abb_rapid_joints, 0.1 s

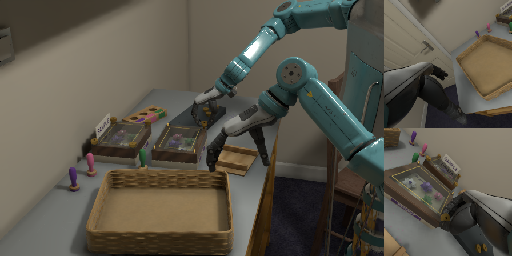R joints 70 66 -100 99 29 -48 85, 486 -399 868, 0 -1 -100, 94 -33 0, 16, tips 15 32 124, 23 63 125, 6 64 125. L joints 44 43 -32 123 37 -98 45, 478 233 1056, 0 0 -100, -100 0 0, 96, tips 15 12 123, 21 -106 124, 4 -106 125. Torso joints 377. Base. Camera 646 1108 1547, -7 -91 -42, -100 8 -1
T_ROB_R: MoveAbsJ [69.6,66.1,-100.1,99.5,28.5,-47.7,85.3], vmax, fine, tool0;
T_ROB_R: g_MoveTo 16.0;
T_ROB_R: Set_thumb [14.9,32.4,124.0];
T_ROB_R: Set_index [23.4,63.1,124.9];
T_ROB_R: Set_middle [5.6,63.6,124.7];
T_ROB_L: MoveAbsJ [44.3,42.6,-32.4,123.2,37.1,-97.7,45.0], vmax, fine, tool0;
T_ROB_L: g_MoveTo 96.0;
T_ROB_L: Set_thumb [15.2,12.0,123.1];
T_ROB_L: Set_index [21.2,-105.7,124.2];
T_ROB_L: Set_middle [4.1,-106.2,125.3];
Set_torso [376.8];
Set_base [0.0,0.0,0.0];

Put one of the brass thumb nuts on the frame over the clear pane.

T_ROB_R: MoveAbsJ [69.3,66.0,-100.1,99.3,28.2,-47.6,85.6], vmax, fine, tool0;
T_ROB_R: g_MoveTo 0.9;
T_ROB_R: Set_thumb [16.6,52.9,116.8];
T_ROB_R: Set_index [21.7,52.2,121.4];
T_ROB_R: Set_middle [6.3,54.6,120.9];
Set_base [0.0,0.1,0.0];
